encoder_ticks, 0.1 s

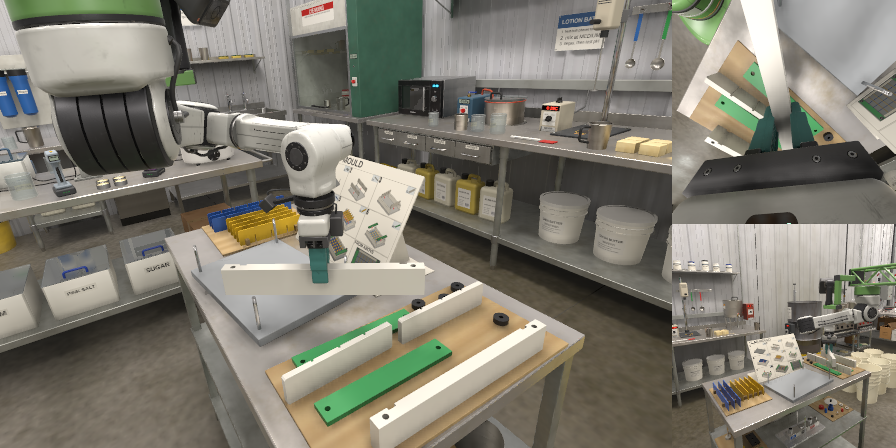R joints -71 82 103 137 -76 -87 -29, 584 24 167, -1 0 -100, 61 80 0, 22. Torso joints 525. Base. Camera 301 -525 526, 46 79 -39, 84 -53 -7
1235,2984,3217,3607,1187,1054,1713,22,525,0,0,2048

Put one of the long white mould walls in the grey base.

1092,2992,3228,3629,1192,1055,1927,0,526,0,0,2048
